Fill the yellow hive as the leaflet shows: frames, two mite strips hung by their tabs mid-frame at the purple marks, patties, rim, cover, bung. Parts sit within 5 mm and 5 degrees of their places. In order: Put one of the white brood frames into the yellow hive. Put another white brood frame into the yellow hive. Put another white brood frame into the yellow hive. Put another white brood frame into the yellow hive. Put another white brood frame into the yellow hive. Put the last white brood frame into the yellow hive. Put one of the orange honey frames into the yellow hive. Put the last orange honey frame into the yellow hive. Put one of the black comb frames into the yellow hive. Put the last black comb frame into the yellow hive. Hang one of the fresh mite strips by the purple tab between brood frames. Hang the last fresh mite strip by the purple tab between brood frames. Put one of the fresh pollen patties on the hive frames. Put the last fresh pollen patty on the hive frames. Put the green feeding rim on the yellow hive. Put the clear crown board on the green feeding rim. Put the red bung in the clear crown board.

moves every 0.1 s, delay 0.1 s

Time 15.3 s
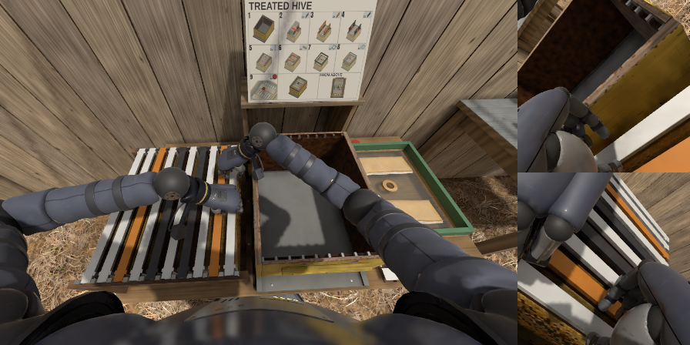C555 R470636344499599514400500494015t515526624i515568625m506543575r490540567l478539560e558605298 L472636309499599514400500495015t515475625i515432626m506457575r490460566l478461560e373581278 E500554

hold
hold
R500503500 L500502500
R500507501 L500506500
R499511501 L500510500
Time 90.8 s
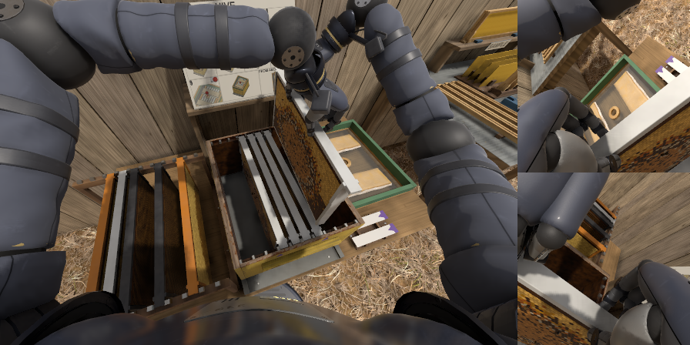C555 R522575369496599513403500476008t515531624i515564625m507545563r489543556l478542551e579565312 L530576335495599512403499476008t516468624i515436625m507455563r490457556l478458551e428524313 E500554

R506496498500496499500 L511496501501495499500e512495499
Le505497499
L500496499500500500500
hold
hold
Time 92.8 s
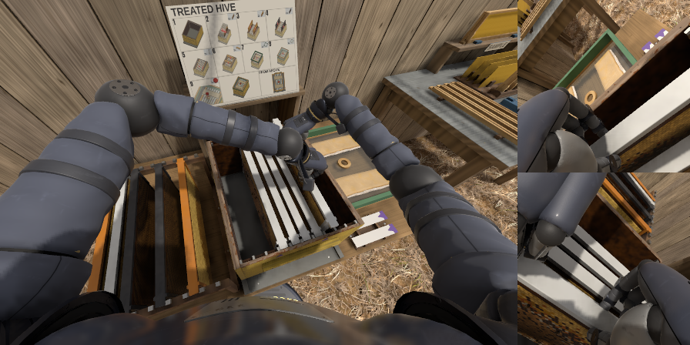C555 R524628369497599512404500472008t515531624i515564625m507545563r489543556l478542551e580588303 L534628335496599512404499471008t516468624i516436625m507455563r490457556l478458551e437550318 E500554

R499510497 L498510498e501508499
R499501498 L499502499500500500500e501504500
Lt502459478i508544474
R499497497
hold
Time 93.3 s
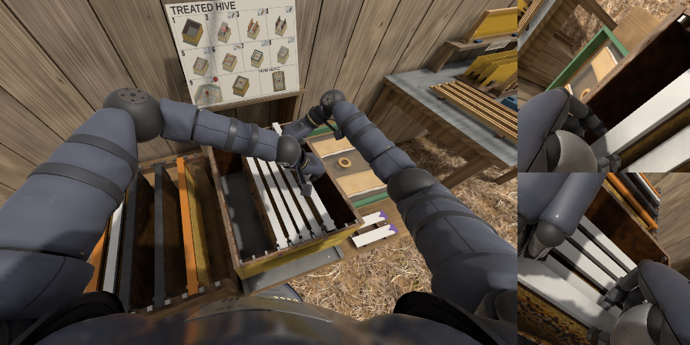C555 R523632369497599512404500472008t515531624i515564625m507545563r489543556l478542551e580590302 L534632335496599512404499471008t515468624i516435625m507455563r490457556l478458551e438553318 E500554

R500497498
R500500498 L499498499500500500500
R499504498499500500500 L499502499499500500500
R499507498 L499506499
R499508498499500499500 L499508499
R499508498 L499508499500500500500
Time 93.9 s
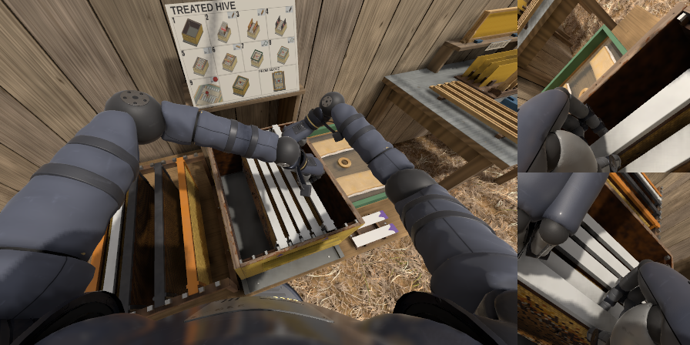C555 R524634369496599511404500471008t515531624i515564625m507545563r489543556l478542551e579591302 L534634335496599511405499470008t515468624i516435625m507455563r490457556l478458551e438555318 E500554

R499508497 L499507499
R499506497 L499506498
R499504497 L498505498
R499503498
L498503499
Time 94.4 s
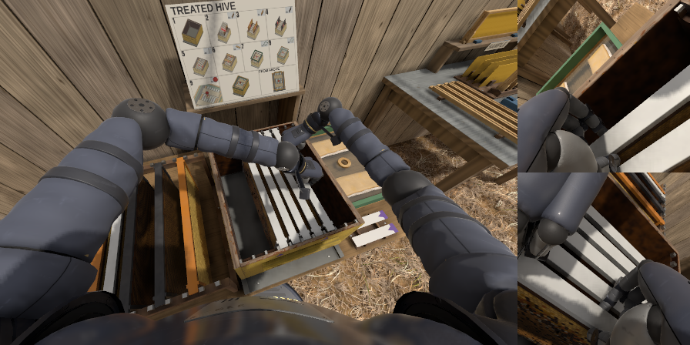C555 R524638369496599511404500471009t515531624i515563625m507545563r489543556l478542551e578592303 L534638336496599511405500470007t515467624i516435625m507455563r490457556l478458551e439558318 E500554

R499502498
R499501498500500499500
hold
hold
R499503498t505532487i506468485 L498502499t502469486i506536482
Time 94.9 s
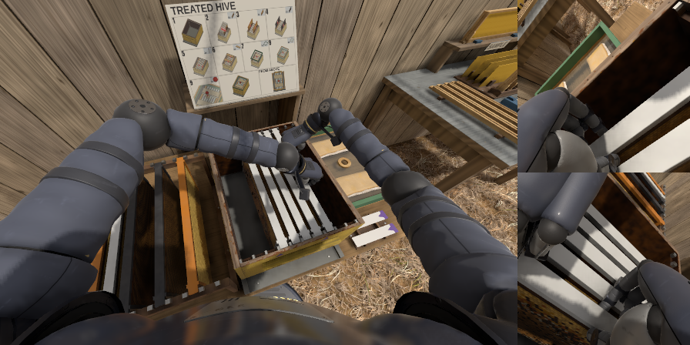C555 R524639369496599511404499471008t515531624i515563625m507545563r489543556l478542551e577592302 L534639336496599511405499470007t515467624i516434625m507455563r490457556l478458551e439558318 E500554

Rt502512497i502488497 Lt500489497i501513497
Rt500499500i500501500 Lt500501500i500499500
Rt500499500i500503500 Lt500502500i500498500
Rt500498499i500504499 Lt500503500i501497500
Rt500497500i500504500 L497503499t500504500i501496500
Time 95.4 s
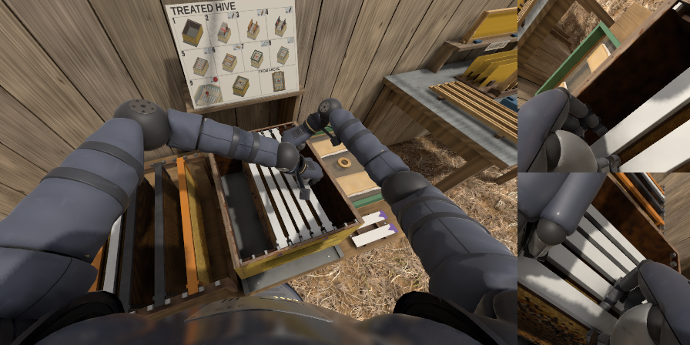C555 R524639369496599511404499471011t515528624i515564625m507545563r489543556l478542551e577592303 L534639336496599511405499470009t515468624i515433626m507455563r490457556l478458551e439558318 E500554

Rt500498500i500504500 Lt500505499i500498500
Ri500504500 Li500501500
Ri500505500 Lt500505500
Lt500506500i500502500
Ri500505500 L496502499e497498500
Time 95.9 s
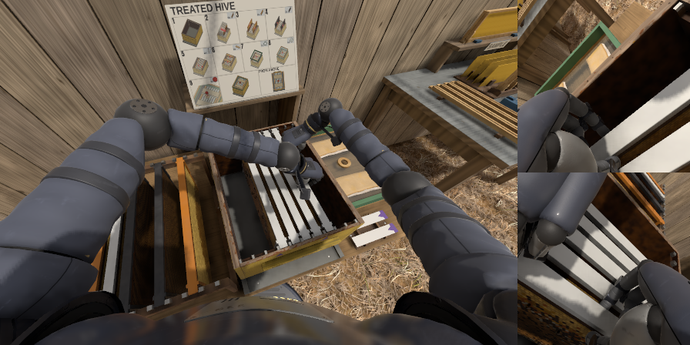C555 R524639369496599511404499471014t515526624i515566625m507545563r489543556l478542551e577592302 L534639336495599511405499470011t515470624i516431626m507455563r490457556l478458551e439558318 E500554

R497497497i500506500 L496497499t500507500
R496490497 L495489498
R493479497 L491478498
R489474497500502499500i500505501 L486473497500502499500t499507501
R480480498500505499500t500498500i500498501m500499503r500498502l500499502 L475480496500505500500t500502501m500501503r500501502l500501501
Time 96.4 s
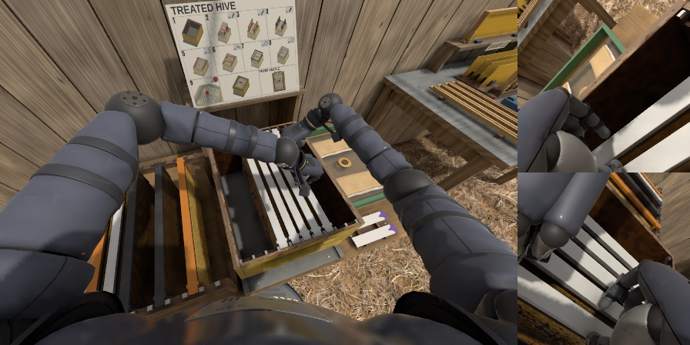C555 R522633369496599511404500471017t515526624i515571625m507545563r489543556l478542551e578591303 L532633336496599511404499470017t515476623i516432626m507455563r490457556l478458551e438555319 E500554

R472491499500507499500i500496500m500499506r500499504l501498503e496499502 L463490495500507500500t500499501m500500506r500500504l501503503e464483497
R464497498500509500500t500499500m500500506r501497504l501497504e489503503 L453497495499508500500i499500500m499501507r500501504l501502505e457485495
R459499497501509500500m499500506r500499505l501499505 L448499494499509500500t500498500m499500506l500501503e454486491
R458500496501509500500m499499505r500500504 L447500494500510500500m500500502r500503504l500500502e454486488
R459500497501509500500r500500504l500501503 L447501494500510500500m500500502r500502504l500500502e455488485
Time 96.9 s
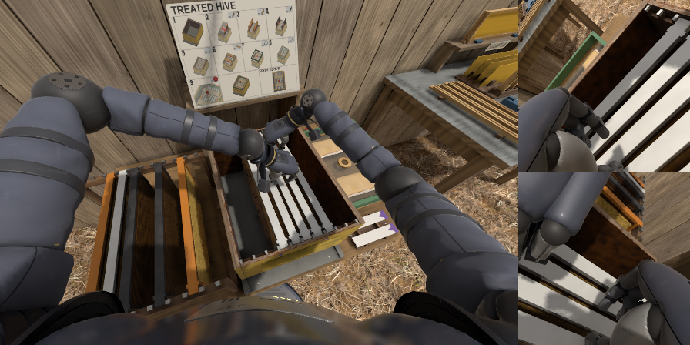C555 R505628367499599512401501485016t515525624i515568625m506544571r490540562l479539557e574591305 L510628333498599512401500484016t515476624i515432626m506457571r490458561l478461555e419546316 E500554

R459499497501509500500m500500502r500500502l500500502 L448500495500509501500m500500502e458490483
R458499497501509501500r500500502 L448500495500509501500r500500502l501500502
R458499496501509501500 L447500495500509500500m500500502r500500502l501500502
R459500495500510500500m500500501r500500501 L446500495500509500500
R459500495500510500500 L447501496499510501500l500500501
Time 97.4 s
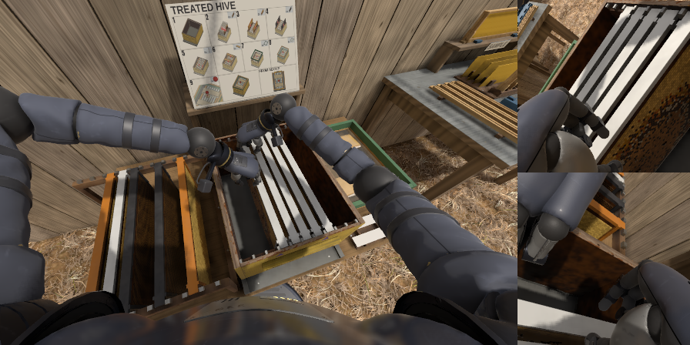C555 R483628366501599513400500502016t515525624i515568625m506543573r490540566l478539559e562593306 L482628330500599513400500501016t515475624i515432626m506457574r490460566l479461559e394543306 E500554

R460500496501509500500 L448501496499510501500l500500501e462513468
R460499496501509500500 L448500497500510500500e467510467
R460499496501509500500 L449500497501510500500e470509467
R461500495501509500500e474495502 L450501496500509501500e475508469
R464499495501508500500e479489504 L455500498500508501500e481504474
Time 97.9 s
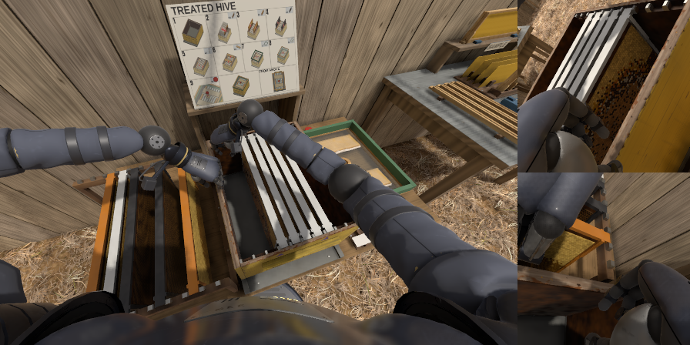C555 R461629363503599513402501520016t515525624i515568625m506543574r490540566l478539559e547592308 L454629328503599513402500519016t515475624i515432626m506457574r490460566l478461560e373550288 E500554

R474500497501506501500e486489505 L467500499500506500500e488502482
R485500498501504501500e491492504 L480500499500504500500
R494500499 L491500500
hold
hold
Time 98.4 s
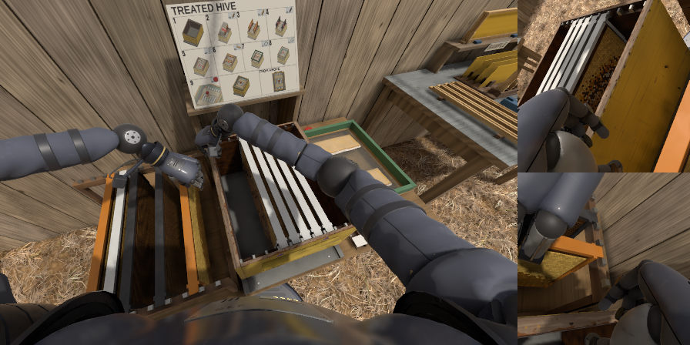C555 R451629362504599514404500528016t515525624i515568625m506543574r490540566l478539559e540588309 L441629328504599513404500526016t515475624i515432626m506457574r490460566l478461560e367551278 E500554

hold
hold
hold
R501500500
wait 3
B500500503
B500500512
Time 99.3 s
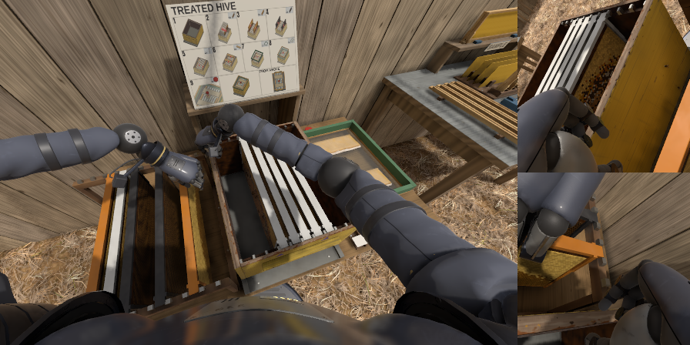C555 R451629362504599514404500528016t515525624i515568625m506543574r490540566l478539559e540588309 L441629328503599513404500526016t515475624i515432626m506457574r490460566l478461560e367551279 E500554

B500500526
L499500499 B500500540
R498500499 L498500499 B500500552
R498500499 L498500499 B500500561
B500500568
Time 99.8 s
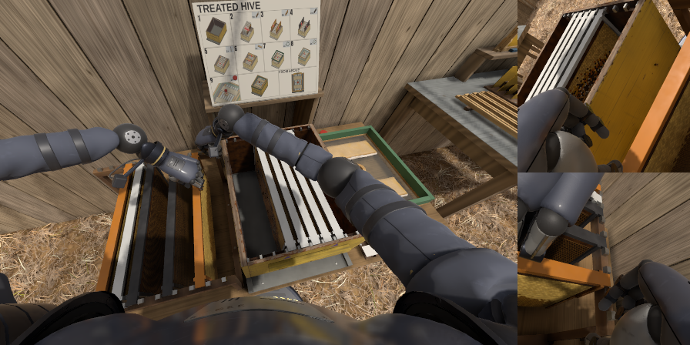C555 R451629362504599513404500528016t515525624i515568625m506543574r490540566l478539559e540588309 L441629328503599513404500526016t515475624i515432626m506457574r490460566l478461560e367551278 E500554

R499499499 B500500573
B500500576
B500500576
B500500572
R501500500 B500500566
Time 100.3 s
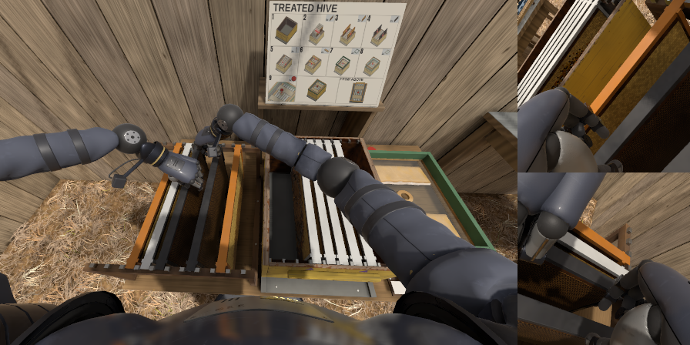C555 R451629362504599513404500528016t515525624i515568625m506543574r490540566l478539559e540588309 L441629328503599513404500526016t515475624i515432626m506457574r490460566l478461560e367551278 E500554

B500500558
B500500548
B500500536
R502500501 B500500523
B500500510
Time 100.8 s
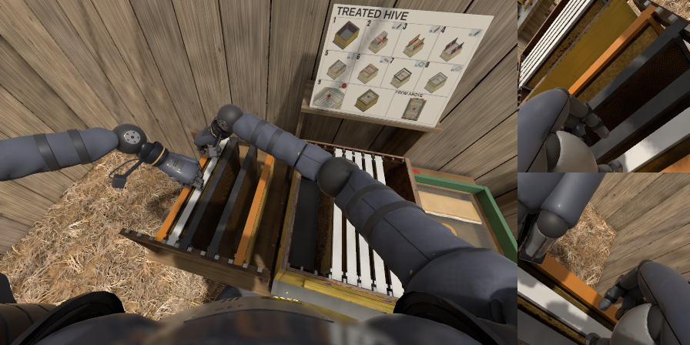C555 R451629362504599514404500528016t515525624i515568625m506543574r490540566l478539559e540588309 L441629328504599513404500526016t515475624i515432626m506457574r490460566l478461560e367551278 E500554

R503500501 L502499501
R502500500
L501500500
hold
hold
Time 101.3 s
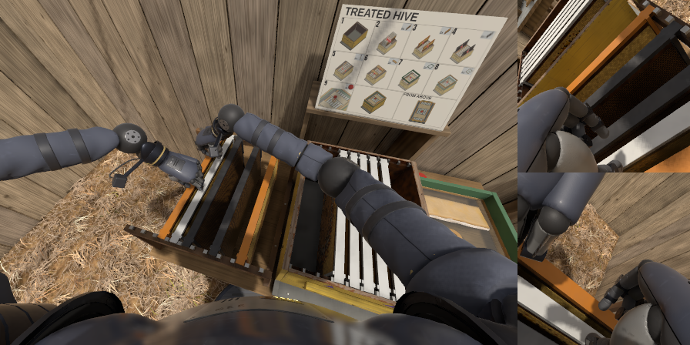C555 R451629362504599514404500528016t515525624i515568625m506543574r490540566l478539559e540588309 L441628328503599513404500526016t515475624i515432626m506457574r490460566l478461560e367551278 E500554

hold
R501504500 L501504500
R502508500e503499501 L501509500
R503514500e506497502 L501515501
R503517500500501500500e506497502 L502519501500501500500
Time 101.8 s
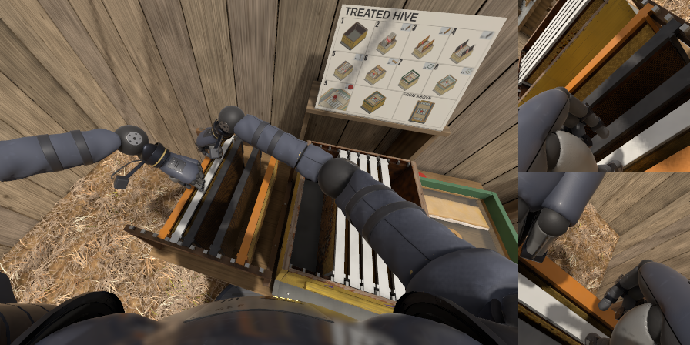C555 R452631362504599513404500528016t515525624i515568625m506543574r490540566l478539559e540588309 L441630328503599513403500526016t515475624i515432626m506457574r490460566l478461560e367552279 E500554

R503516500e505499501 L502517501
R503511500e504499501 L501511501
Re502499501 L501505500
R500501499
hold
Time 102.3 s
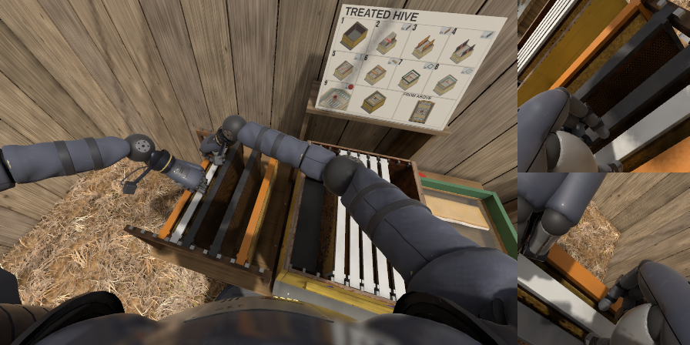C555 R453637362504599513404500529016t515525624i515568625m506543574r490540566l478539559e543587310 L442638328503599513404500527016t515475624i515432626m506457574r490460566l478461560e369555281 E500554

hold
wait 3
R499499500
hold
hold
hold
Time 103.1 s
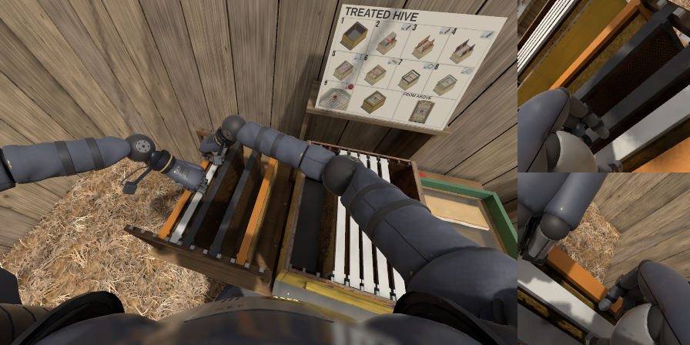C555 R452637362504599513404500528016t515525624i515568625m506543574r490540566l478539559e542587310 L442638328503599513404500527016t515475624i515432626m506457574r490460566l478461560e369555281 E500554

R500506500 L500504501
R499512501e498499500 L500509501
R499514501e498497501 L500512501
R500511501e499498501 L500511501
R501508500t500498501 L500508500i500499500
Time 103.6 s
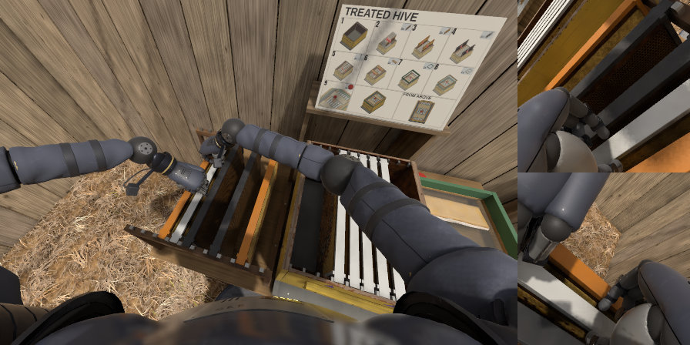C555 R452641362504599514404500528014t515527624i515568625m506543574r490540566l478539559e541587310 L442641329504599513404500527014t515474624i515433626m506457574r490460566l478461560e370556282 E500554

hold
Rt500501500i500499500
Rt501509498i501491498m500500498r500500498l501500499 Li500502500
Rt503523492i504478492m500500497r500500497l501500497 Li500503500
Rt505536483i507465483m500500497r500500497 Li500504500
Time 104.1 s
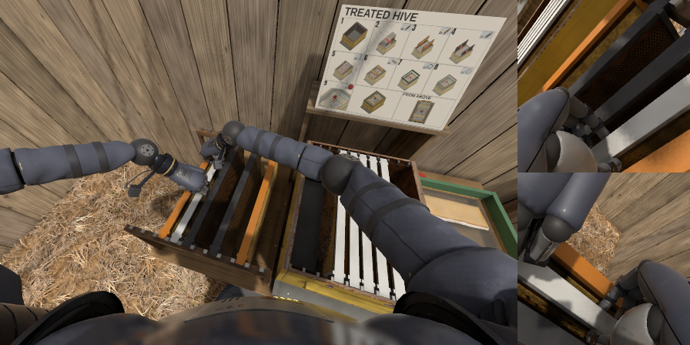C555 R452642363504599514404500528010t515529624i515565624m506543573r490540565l479539559e541587310 L442642329504599513404500527012t515473624i515435625m506457574r490460566l478461560e370557283 E500554

Rt505538481i507462480m500500497r500500497l501500497 Lt501493499i501507498
Rt505538480i507461479m500500497r500500497 Lt503475492i504522491m500500498r500500497l501499498
Rm500500497r500500497l500500498 Lt505461482i507535481m500500497
Rm500500497r500500497l500500498 Lt506459479i508539478m500500497r500500497l501500497
Rt505538481m500500497l500501498 Lt506459479m500500497r500500497l500500498
